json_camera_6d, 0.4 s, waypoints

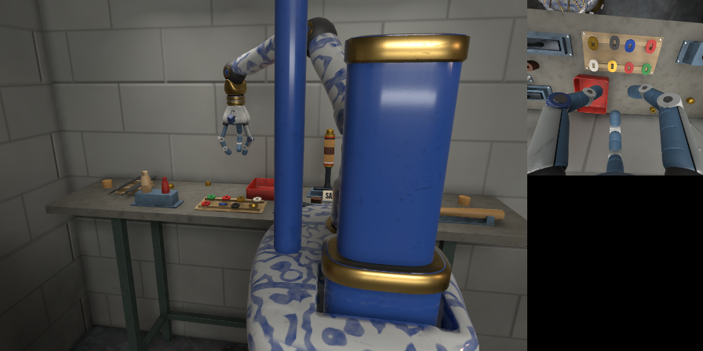R -88 -86 1164, 1 96 29, -81 -16 56, 43, tips 0 -29 147, 25 15 146, -26 15 146. Base. Camera 431, -1 -96 -28
{"arm": {"position": [-0.088, -0.086, 1.164], "rotation": [-0.587, 0.237, -0.774, -0.809, -0.161, 0.565], "gripper": 0.043, "thumb": [0.000, -0.029, 0.147], "index": [0.025, 0.015, 0.146], "middle": [-0.026, 0.015, 0.146]}, "base": [0.000, 0.000, 0.000]}

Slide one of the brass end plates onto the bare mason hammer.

{"arm": {"position": [-0.088, -0.001, 1.190], "rotation": [-0.633, 0.228, -0.740, -0.774, -0.179, 0.607], "gripper": 0.043, "thumb": [0.000, -0.029, 0.147], "index": [0.025, 0.015, 0.147], "middle": [-0.025, 0.015, 0.147]}, "base": [0.000, 0.000, 0.000]}
